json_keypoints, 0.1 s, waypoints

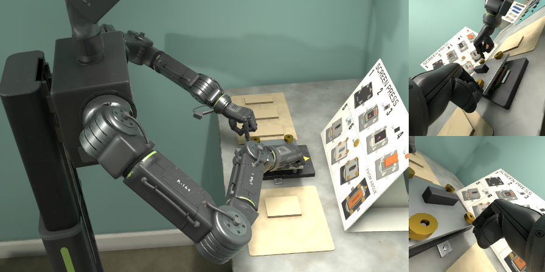R 540 -40 56, 39 17 -90, 82 38 43, 0, tips 18 37 67, 13 50 107, 5 36 63, -9 34 56, -19 32 50. L 456 124 54, 30 -29 -91, -65 63 -42, 0, tips 18 -37 68, 15 -37 103, 5 -36 62, -9 -33 56, -19 -32 50. Base. Camera 144 -1102 992, 12 80 -59, 98 -19 -7
{"right": {"points": [493.5, -60.0, 164.7, 532.2, -43.5, 51.8, 548.6, -35.9, 60.4], "thumb": [17.5, 37.0, 67.4], "index": [12.9, 49.7, 106.9], "middle": [4.9, 36.3, 62.8], "ring": [-8.7, 33.6, 55.6], "little": [-18.6, 32.5, 49.9]}, "left": {"points": [420.2, 158.3, 163.2, 449.6, 129.9, 49.9, 462.7, 117.3, 58.2], "thumb": [17.6, -36.6, 67.6], "index": [15.4, -37.0, 103.5], "middle": [5.3, -36.4, 62.4], "ring": [-8.7, -33.4, 55.9], "little": [-19.0, -32.3, 50.3]}, "base": [0.0, 0.0, 0.000]}

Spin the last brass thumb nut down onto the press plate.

{"right": {"points": [484.3, -52.7, 166.0, 521.5, -34.2, 52.9, 537.8, -26.3, 61.4], "thumb": [17.3, 37.0, 67.6], "index": [17.1, 25.5, 97.7], "middle": [4.9, 36.3, 62.7], "little": [-18.6, 32.5, 49.8]}, "left": {"points": [415.2, 163.2, 164.1, 444.8, 134.9, 50.9, 457.9, 122.3, 59.2], "thumb": [18.7, -38.1, 69.2], "index": [15.2, -38.3, 103.6], "middle": [5.2, -36.4, 62.3], "ring": [-8.7, -33.6, 55.9], "little": [-19.0, -32.3, 50.2]}, "base": [-0.3, 0.4, 0.002]}
